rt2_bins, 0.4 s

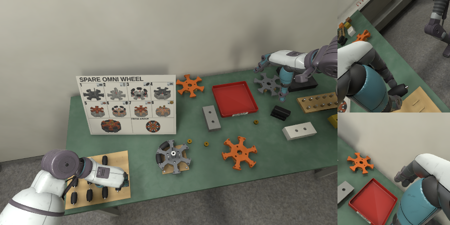R 703 -342 1105, 0 0 -100, 100 0 0, 119, tips 21 -14 152, 30 130 154, 6 130 155. L 626 293 892, 6 -2 -100, 39 92 0, 6, tips 21 -40 153, 23 -78 154, 9 -54 83. Base. Camera 397 148 1687, 48 -16 -86, -36 -93 -3

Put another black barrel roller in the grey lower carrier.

0 128 128 128 128 128 128 0 128 128 128 128 128 128 128 128 128 125 91 147 135 107 39 255 128 128 128 128 128 128 128 127 125 128 128 128
